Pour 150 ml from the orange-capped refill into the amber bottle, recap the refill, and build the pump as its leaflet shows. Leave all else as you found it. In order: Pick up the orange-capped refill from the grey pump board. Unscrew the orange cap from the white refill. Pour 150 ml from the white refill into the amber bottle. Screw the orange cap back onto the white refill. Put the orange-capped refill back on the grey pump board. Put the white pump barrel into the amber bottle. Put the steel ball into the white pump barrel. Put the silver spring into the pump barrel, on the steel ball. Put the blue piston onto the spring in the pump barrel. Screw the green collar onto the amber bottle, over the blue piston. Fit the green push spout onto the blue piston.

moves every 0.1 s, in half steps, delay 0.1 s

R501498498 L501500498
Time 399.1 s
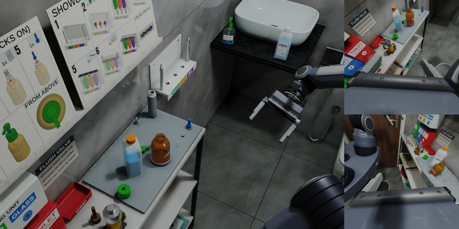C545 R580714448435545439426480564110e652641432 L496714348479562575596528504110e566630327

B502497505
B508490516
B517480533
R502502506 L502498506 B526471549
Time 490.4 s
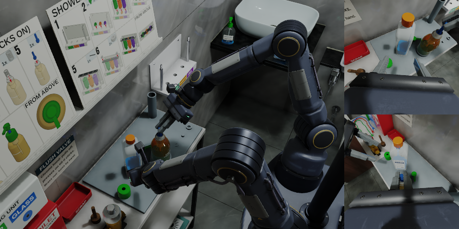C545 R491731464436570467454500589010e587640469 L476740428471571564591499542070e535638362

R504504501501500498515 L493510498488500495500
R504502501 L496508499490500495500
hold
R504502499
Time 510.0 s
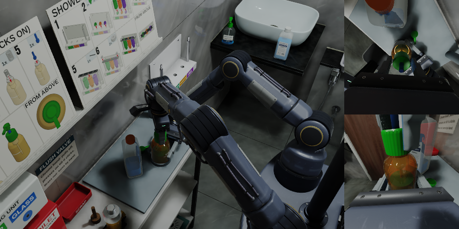C545 R491762460460521411409500541071e560686499 L493741465500600500450500587054e524655397

L502498499500390500500
L502498499500388500500
L501500498500388500500
L501500498500390500500
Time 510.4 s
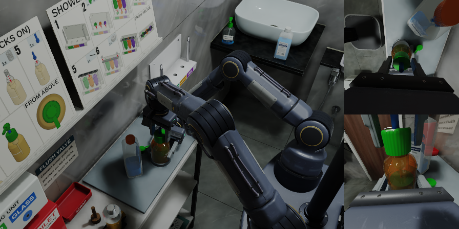C545 R491762460459521411409500541071e560686499 L493741465500600500404500527054e528654401

L501500498500390500500
L502498499500388500500e528496525
L501498498500390500500
L501498498500388500500
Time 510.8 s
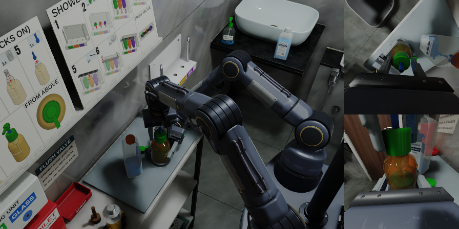C545 R491762460460521411409500541071e559686499 L493741465500600500408500460054e534652405

L501498498500388500500
L501498498500388500500
L502498499500390500500
L501500498500388500500
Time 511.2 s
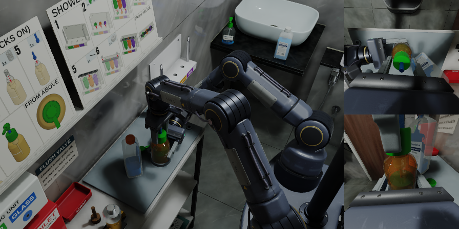C545 R491762460459521411409500541071e559686500 L493741465500600500472500404054e539652408

L501498498500388500500
L501498498500388500500
L501498498500390500500
L501500498500390500500
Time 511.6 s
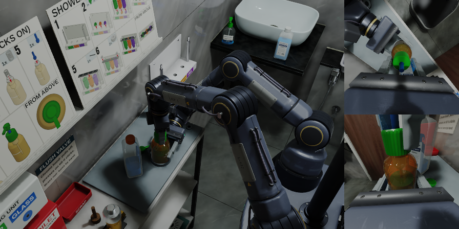C545 R491762460459521411409500541071e559686499 L493741465500600500541500409054e544653413

L501498498500392500500
L501500498500396500500e527514527
L502498499500430500500
hold
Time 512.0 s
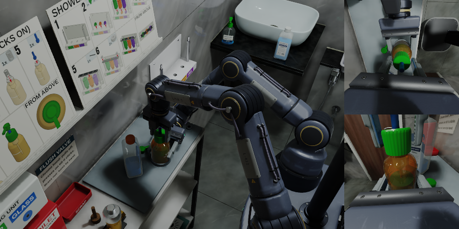C545 R491762460459521411409500541071e559686499 L493741465500600500591500459054e549655417

hold
hold
L501498496500500500497
hold
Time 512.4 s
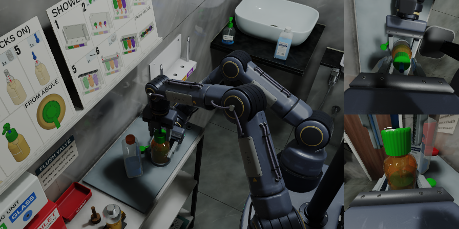C545 R491762460459521411409500541071e559686499 L493741465500600500593500464054e549655417

hold
hold
hold
hold
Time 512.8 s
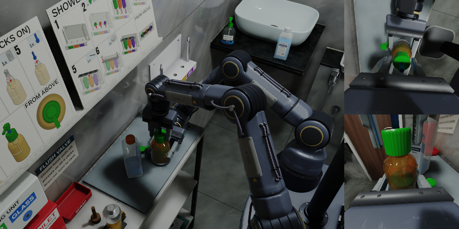C545 R491762460459521411409500541071e559686499 L493741465500600500593500464054e549655417

L502498499500500500497
hold
L501500498500500500497
hold
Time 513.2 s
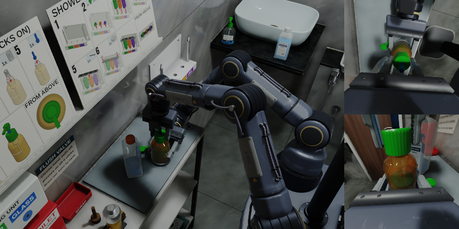C545 R491762460459521411409500541071e559686499 L493741465500600500593500464045e549655417

L501498498501500502497
L501498498
L501498498500508500497
L501498498500546500500
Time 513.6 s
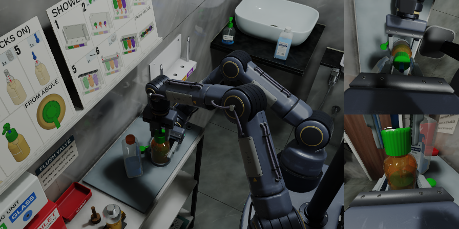C545 R491762460459521411409500541071e559686499 L493741465500600500593500462044e549655417

L501498498500588500497
L501498498500610500500
L501498498500616500500
L501498498502618499500
